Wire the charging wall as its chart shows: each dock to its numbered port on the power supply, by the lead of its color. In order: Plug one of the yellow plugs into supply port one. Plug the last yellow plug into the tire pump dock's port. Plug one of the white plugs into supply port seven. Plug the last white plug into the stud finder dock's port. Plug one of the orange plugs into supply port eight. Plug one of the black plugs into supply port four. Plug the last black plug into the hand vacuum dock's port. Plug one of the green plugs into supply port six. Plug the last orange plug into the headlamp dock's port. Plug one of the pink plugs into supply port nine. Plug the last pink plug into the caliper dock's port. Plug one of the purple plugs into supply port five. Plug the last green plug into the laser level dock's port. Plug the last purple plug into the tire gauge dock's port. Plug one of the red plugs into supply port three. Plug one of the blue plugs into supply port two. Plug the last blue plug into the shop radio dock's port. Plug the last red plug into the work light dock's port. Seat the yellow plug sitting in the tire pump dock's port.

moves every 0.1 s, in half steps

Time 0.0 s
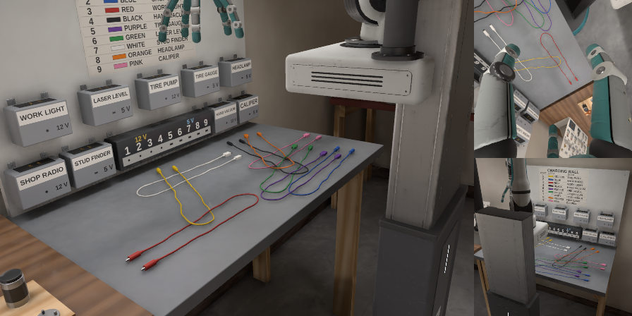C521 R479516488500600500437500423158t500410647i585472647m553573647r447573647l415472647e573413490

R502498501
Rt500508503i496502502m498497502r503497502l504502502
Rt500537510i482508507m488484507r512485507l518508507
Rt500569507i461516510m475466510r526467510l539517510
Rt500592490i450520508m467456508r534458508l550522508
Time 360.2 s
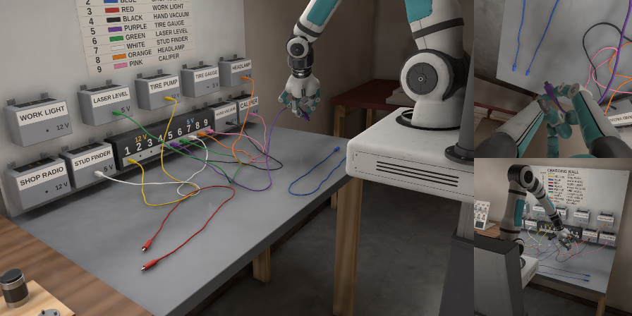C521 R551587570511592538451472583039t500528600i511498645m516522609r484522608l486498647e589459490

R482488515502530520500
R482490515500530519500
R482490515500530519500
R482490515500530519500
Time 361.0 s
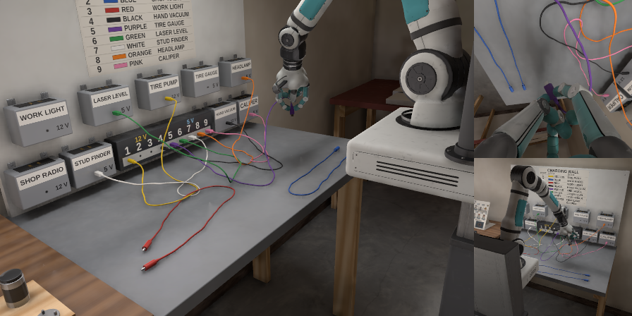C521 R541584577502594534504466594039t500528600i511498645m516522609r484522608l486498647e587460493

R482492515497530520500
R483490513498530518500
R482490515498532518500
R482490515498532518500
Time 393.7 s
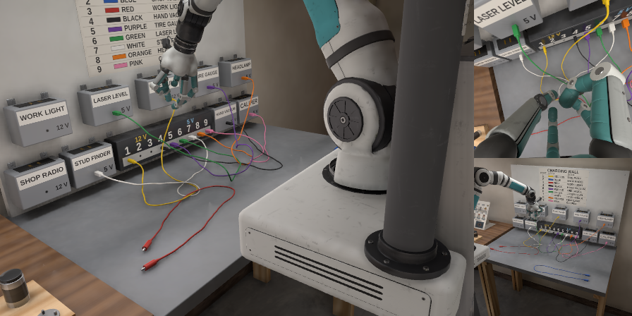C521 R449561530461590521586543473033t500500646i525492608m521529646r478530646l475492609e525467437

R498512457497472495500
R499516447496468492500
R497518446498466493500
R495520446496464494500
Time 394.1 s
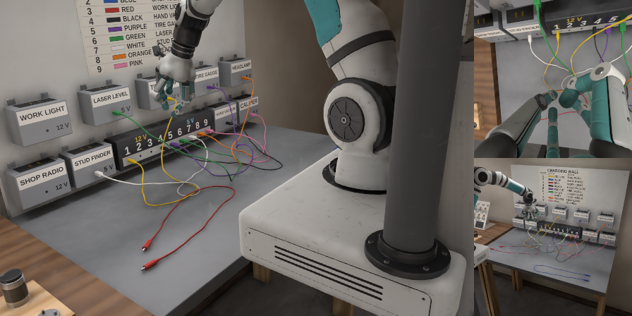C521 R448565519462592511592539493033t500500646i525492608m521529646r478530646l475492609e525466435

R497522446496464494500
R496524448495464496500
R496524448494464498500
R496526448492464497500
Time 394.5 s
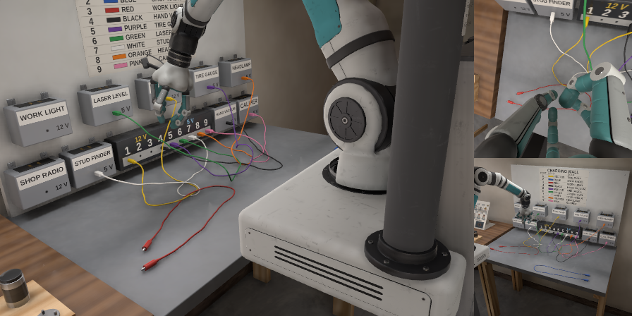C521 R447571507464593498592536518033t500500646i525492608m521529646r478530646l475492609e523466435

R496528450492464497500
R497530453494464500500
R497530453494464500500
R498530451491464501500
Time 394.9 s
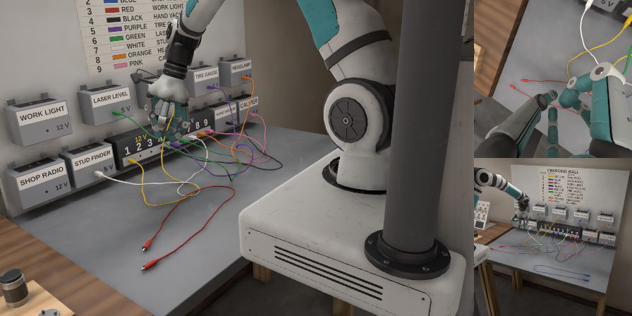C521 R446578496468593484584536541033t500500646i525492608m521529646r478530646l475492609e520468437

R496532450491464503500
R495530452491464503500
R495530452491466503500
R495530452492466506500
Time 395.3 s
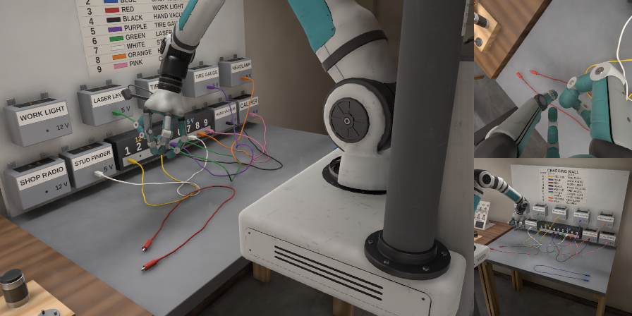C521 R444585484472591469569541559033t500500646i525492608m521529646r478530646l475492609e516471439

R497530453489466507500
R497530453489466507500
R495532452489466509500
R495532452489466509500
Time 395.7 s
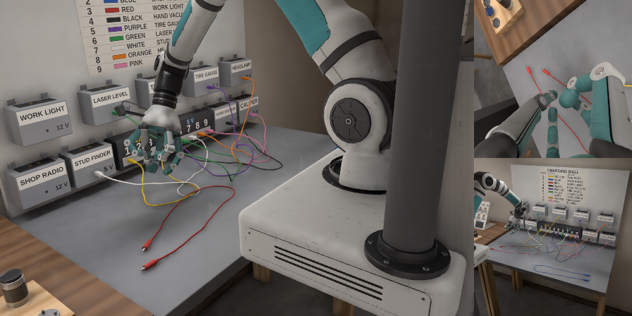C521 R443591475477587457552548570033t500500646i525492608m521529646r478530646l475492609e511475442

R497532453488468511500
R495532452488468511500
R494542454488470511500
R497556459488474511500
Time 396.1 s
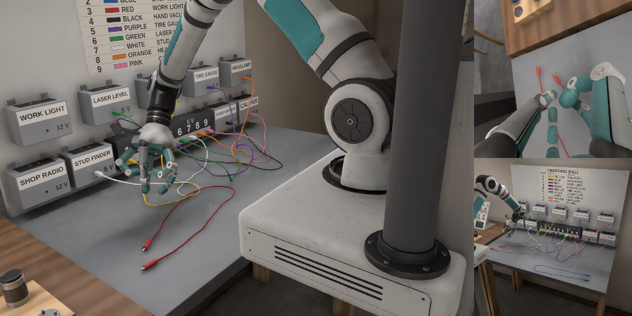C521 R441600462484581443527559576033t500500646i525492608m521529646r478530646l475492609e505481444

R499570472491482508500
R501574485496490505500
R502562494
R503544499
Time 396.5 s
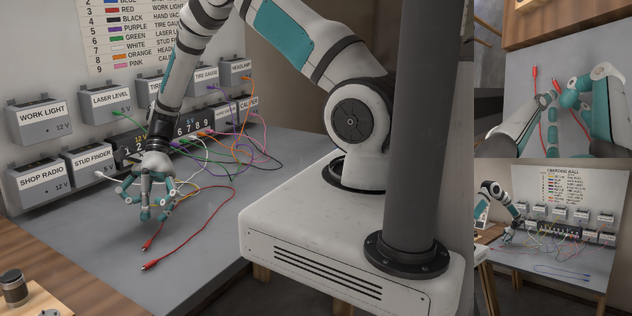C521 R441616458486577438517563575033t500500646i525492608m521529646r478530646l475492609e498491449

R503524499
R502510501
hold
hold
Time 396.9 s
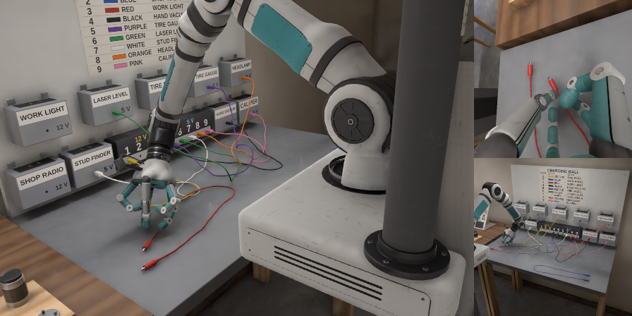C521 R441619458486577438517563576033t500500646i525492608m521529646r478530646l475492609e497493451

R504498499
hold
Rt500507494m497495501r504495501
Rt500516487
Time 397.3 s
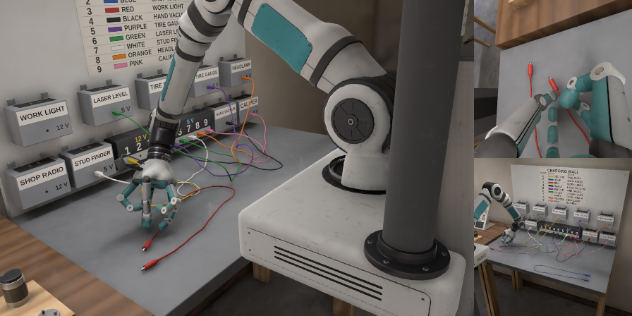C521 R441619458486578438517563576033t500504644i525492608m520528647r479528647l475492609e497493451

Rt500516486m497495501r504495501
Rt500514485m496495501r504495501
Rt500509487m496495501r504495501
Rt500507487m495494500r504494500
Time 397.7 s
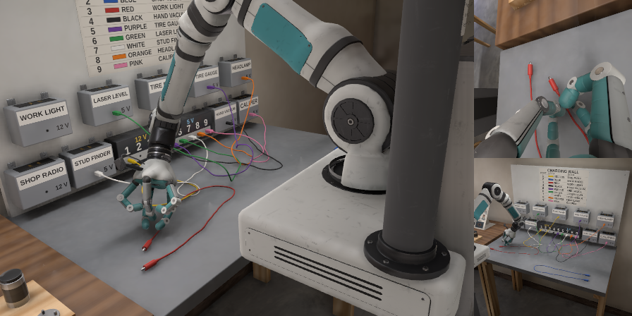C521 R441619458486578438517563576035t500521625i525492608m516522648r484522648l475492609e497493451

Rt500506487m495493499r505493499
Rt500505486
Rt500504486m498497499
Rt500502486
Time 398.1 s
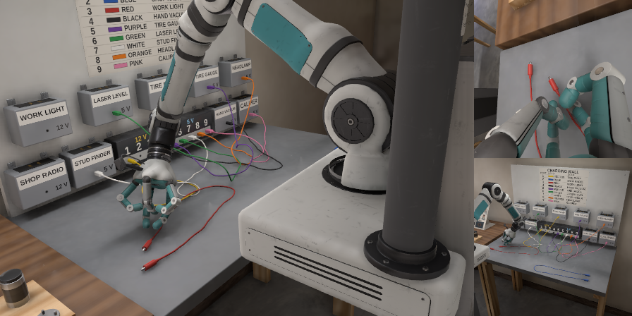C521 R441619458486578438517563576030t500527608i525492608m512517647r488516647l475492609e497493451

Rt500501490
hold
hold
R501514490500498500500t500500499
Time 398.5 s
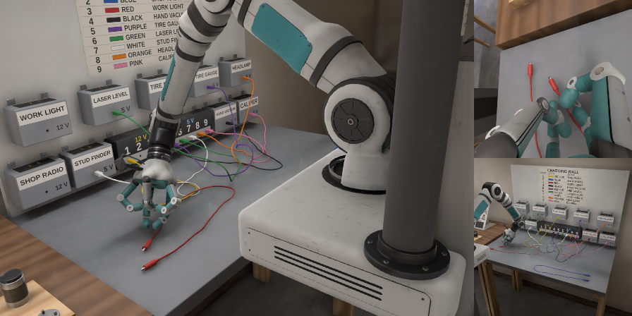C521 R441620458486578438517563576030t500528600i525492608m512516647r488516647l475492609e497493451

R502530482
R501534484
R499528489
R500520487
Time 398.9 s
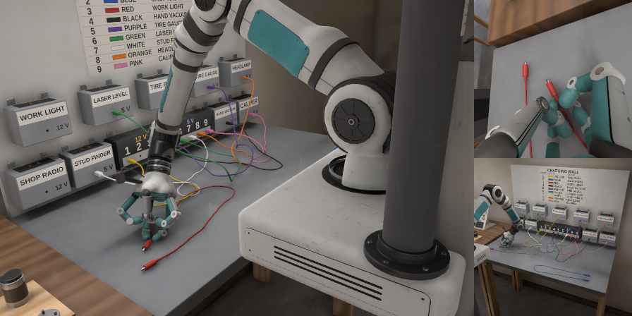C521 R441627455487577438517563576028t500528600i525492608m512516646r488515647l475492609e495497451

R501510485
R502506488m501502501r499503500
Rm501505502r498506502
R501502496t500500499m502509503r496509503
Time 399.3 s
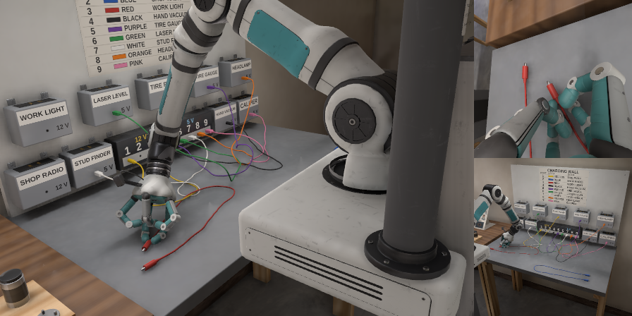C521 R441627453486578439517563576026t500528600i525492608m511513645r489514645l475492609e494497451

Rm503512504r495512504
Rm494497500r505496500
R503504499t500500501m493493496r507492496
Rr507492496
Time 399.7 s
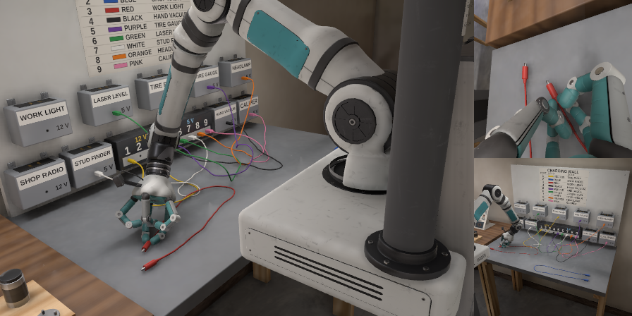C521 R440628453487578439517563576023t500528599i525492608m509512645r490512645l475492609e494497451

Rm496497498r505497498
Rm496500500r504501500
Rr504501500
Rm496499499r504499499
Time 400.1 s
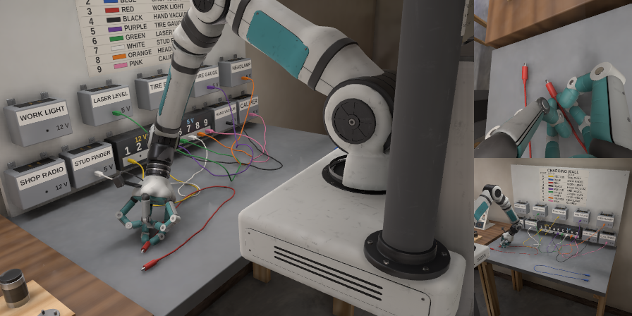C521 R440628453487578438517563576021t500528600i525492608m509510645r491510645l475492609e494497451

hold
Rt500500499m495498499
hold
hold
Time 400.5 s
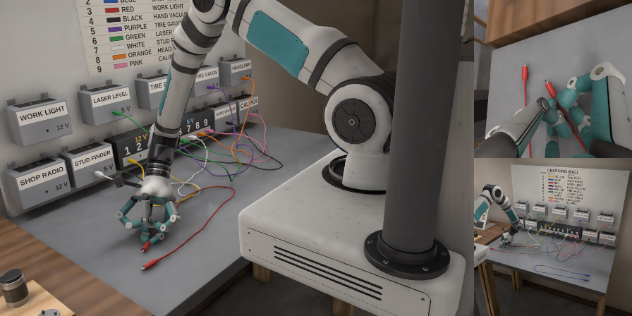C521 R440628453487578438517563576020t500528599i525492608m509509646r490510645l475492609e494497451

R502482501
R502464501
R503460499
R504466499
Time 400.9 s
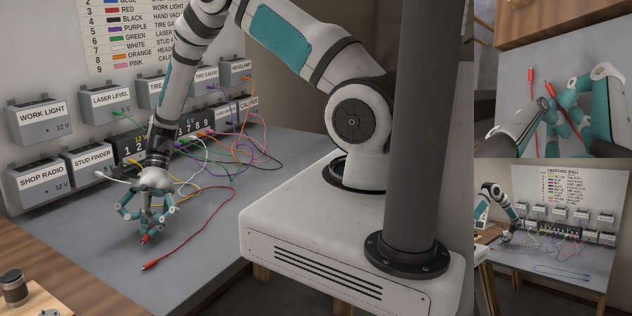C521 R440621453486578439517563576020t500528599i525492608m509509646r490510645l475492609e496493449

R503478499498498499500
hold
hold
hold
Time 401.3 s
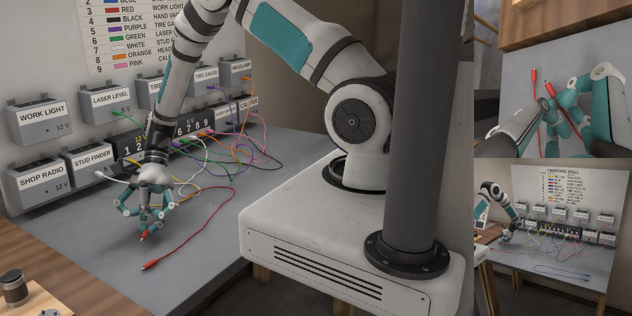C521 R440620453487577438516563576020t500528599i525492608m509509646r490510645l475492609e496492448

Rm493493496r506495498
Rt500500501m491491492r509491493
Rm492492493
Rm492496495r509496494
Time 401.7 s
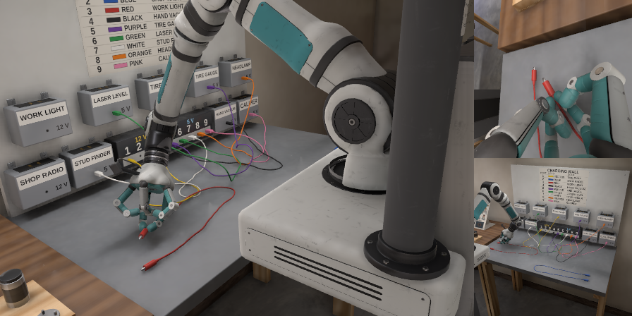C521 R440620453487577438516564576015t500528600i525492608m508503643r491503643l475492609e496492448

Rm493500498r507500497
Rm493501499r507501498
Rm493501498
hold
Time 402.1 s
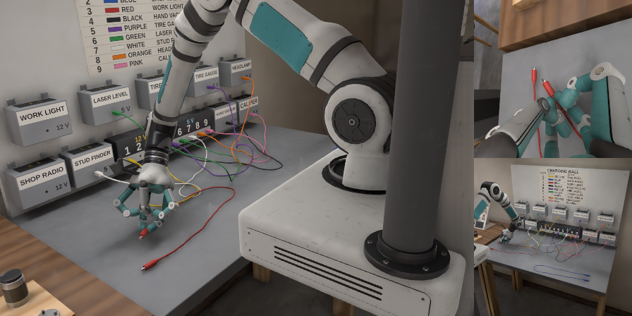C521 R440620453487577438516564576015t500528600i525492608m508504644r491505643l475492609e496492448

hold
Rt500500499m489493492r511493492
hold
hold
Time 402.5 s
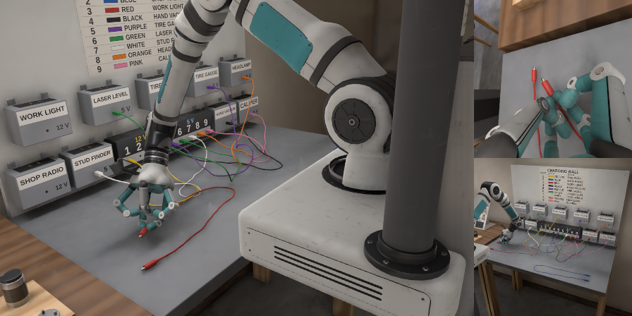C521 R440620453487577438516564576014t500528599i525492608m508501642r491501641l475492609e496492448

Rm490497495r510497495
Rt500500501m491499496r509499496
hold
hold
hold
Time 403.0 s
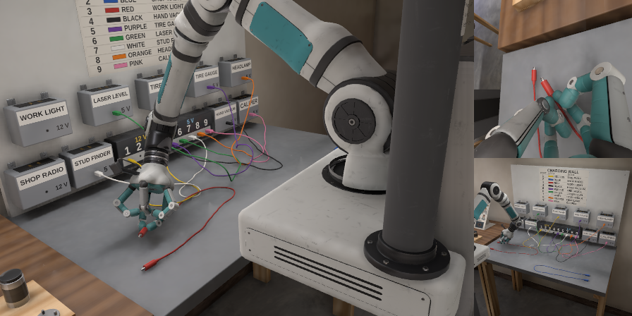C521 R440620453487577438516564576014t500528600i525492608m508501642r491501641l475492609e496492448

hold
Rt500500499m488494492r512494492
hold
hold
Rm489497494r511497494
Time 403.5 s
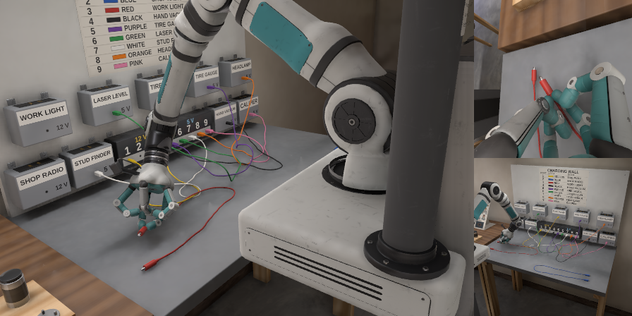C521 R440620453487577438516564576014t500528599i525492608m508498640r492498639l475492609e496492448

Rt500500501m489499495r511499494
Rr511499495
hold
hold
hold
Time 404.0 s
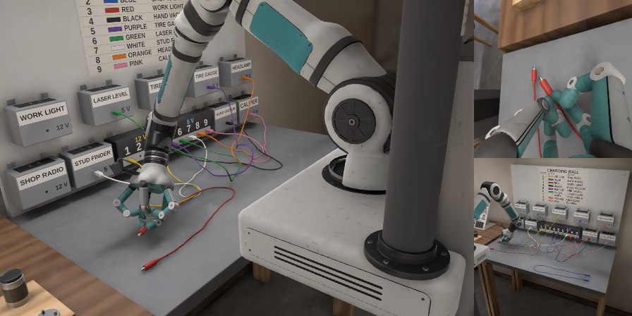C521 R440620453487577438516564576014t500528600i525492608m508498640r492499639l475492609e496492448

R508486507503508497500
R515474513504516493500
R520462517506520489500
R523454520508524488500
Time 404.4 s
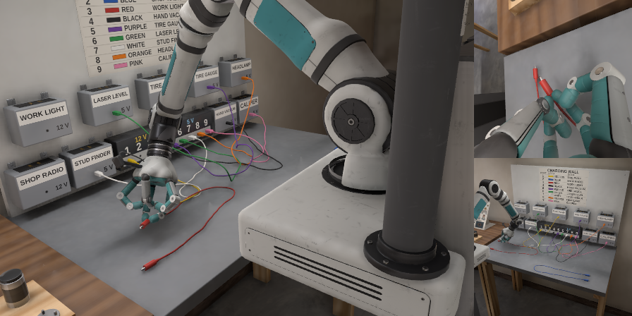C521 R443615455485580441527560575014t500528600i525492608m508498640r492499639l475492609e500487447

R524450523509528486500
R526450523509530486500
R525452521510528489500
R523456520509526491500
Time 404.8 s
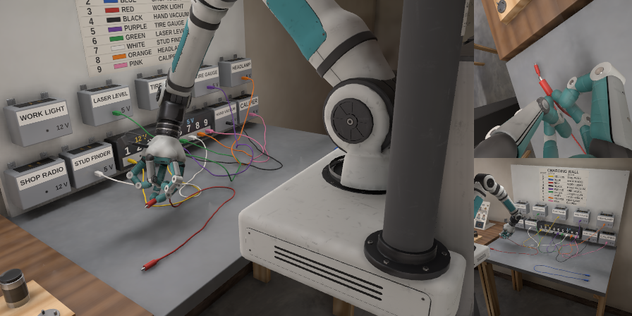C521 R448605461481585451549551571014t500528600i525492608m508498640r492499639l475492609e508477441

R518466515506522494500
R513476511504516495500
R506486506
hold
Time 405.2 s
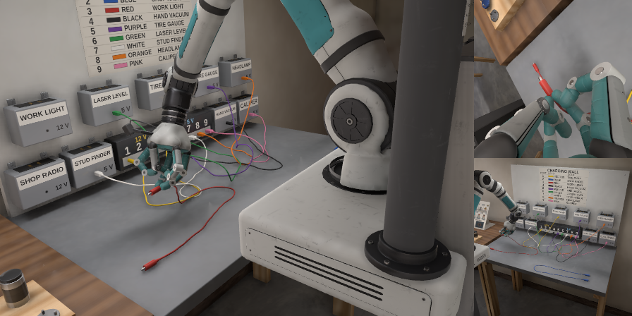C521 R450599463479588457559547566014t500528600i525492608m508498640r492499639l475492609e513472438

hold
R503498499500500500500
B500501500
B496507500
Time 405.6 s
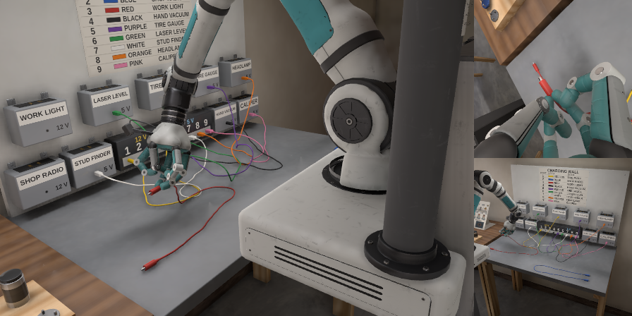C521 R450599463479588457559547566014t500528600i525492608m508498640r492499639l475492609e513472438

B491519500
B486529500
B484533500
B486530500
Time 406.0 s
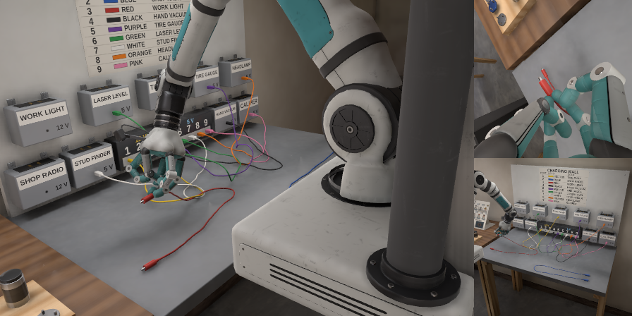C521 R447599451479588457559547566014t500528600i525492608m508498640r492499639l475492609e510472426

B491520500
hold
hold
hold
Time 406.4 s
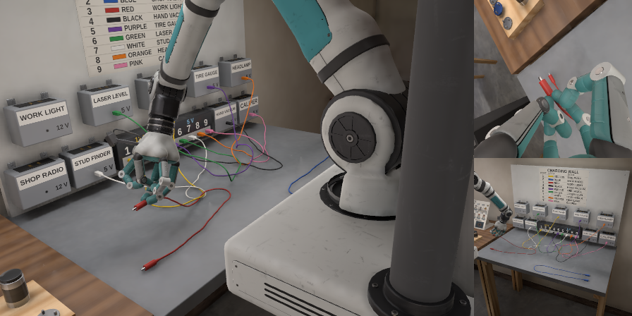C521 R446599446479588457559547566014t500528600i525492608m508498640r492499639l475492609e509472421

hold
hold
hold
hold
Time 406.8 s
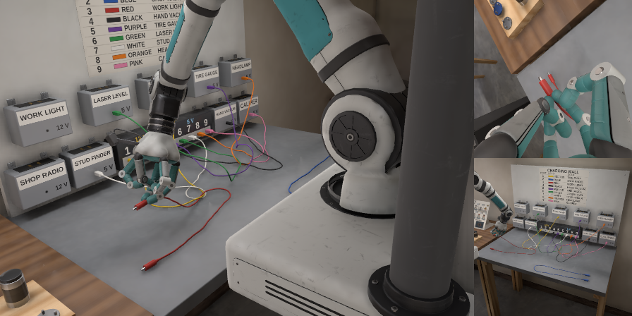C521 R446599446479588457559547566014t500528600i525492608m508498640r492499639l475492609e509472421

hold
R504490514503508499500
R506482527505518497500
R509474541509526499500
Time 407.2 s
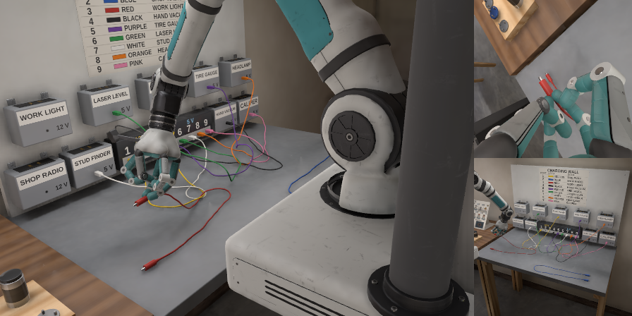C521 R446598449477589460564545563014t500528600i525492608m508498640r492499639l475492609e510471420

R510472552509530499500
R510474558509532499500
R510478558509534497500
R510480558509534497500
